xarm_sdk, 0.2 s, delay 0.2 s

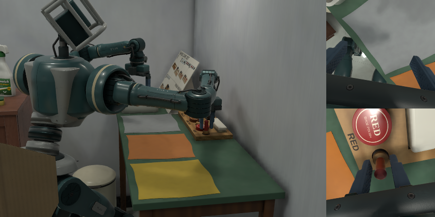R 411 -417 56, 1 0 -100, 70 -71 0, 32. L 414 -45 155, 0 0 -100, 0 -100 0, 110. Base. Camera -925 -1114 584, 79 54 -29, 57 -82 1
right.set_servo_cartesian([411.0, -416.6, 55.7, 179.8, -0.3, 44.7])
right.set_gripper_position(246)
left.set_servo_cartesian([414.1, -44.7, 154.6, -180.0, 0.0, 0.0])
left.set_gripper_position(850)
base.move(0.0, 0.0, 0.0)

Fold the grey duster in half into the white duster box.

right.set_servo_cartesian([410.2, -414.2, 94.1, 179.8, -0.3, 44.8])
left.set_servo_cartesian([423.9, -43.2, 142.1, -180.0, 0.0, 5.9])
left.set_gripper_position(500)
base.move(-0.2, 0.2, 0.0)
